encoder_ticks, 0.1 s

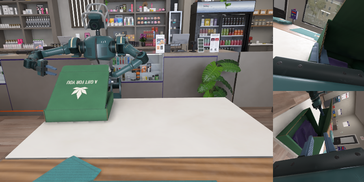R joints 59 71 -66 93 -26 58 10, 482 -231 235, 18 95 -27, 14 25 96, 30. L joints 76 35 -118 111 -31 -94 124, 548 157 171, 99 10 10, 9 -99 10, 3. Torso joints 396. Base. Camera 1717 365 472, -95 -1 -30, -1 100 -2
2723,2852,1299,3110,1755,2709,2160,30,2912,2450,705,3309,1692,982,3457,3,396,0,0,2048

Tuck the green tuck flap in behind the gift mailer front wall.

2730,2818,1298,3059,1790,2770,2203,30,2911,2450,706,3308,1694,983,3458,5,396,0,0,2048
